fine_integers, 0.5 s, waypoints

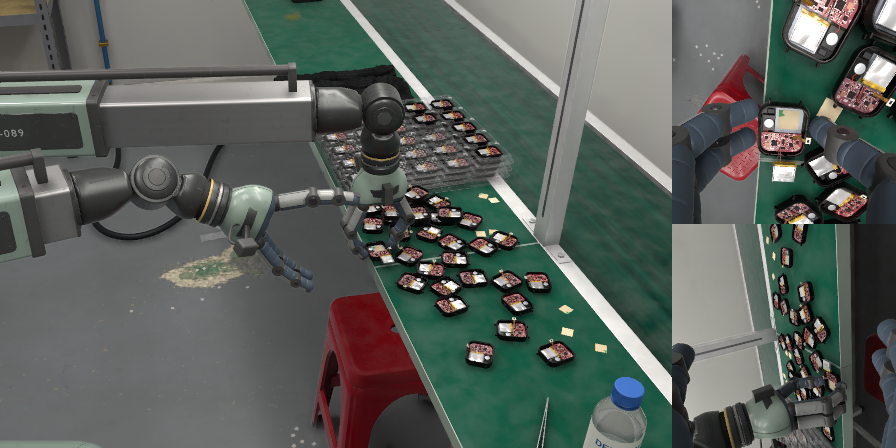R 663 61 139, 90 9 -42, -42 -3 -91, 126, tips 0 -75 146, 12 74 147, -12 74 147. L 747 227 16, 1 0 -100, 95 31 1, 37, tips 0 27 146, 12 -26 146, -12 -28 147. Camera 673 -797 742, 0 83 -56, 100 0 1
66257,6055,13930,-15756,14391,-9015,12610,0,-7500,14553,1151,7369,14672,-1152,7368,14672,74656,22712,1601,18366,25409,165,3724,0,2736,14572,1152,-2589,14643,-1151,-2808,14660

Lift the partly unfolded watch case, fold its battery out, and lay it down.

66275,6057,13927,-15759,14392,-9015,12610,0,-7487,14560,1151,7360,14675,-1152,7361,14675,74592,22687,3723,18371,25418,152,4137,0,3076,14570,1151,-2695,14640,-1151,-2741,14660
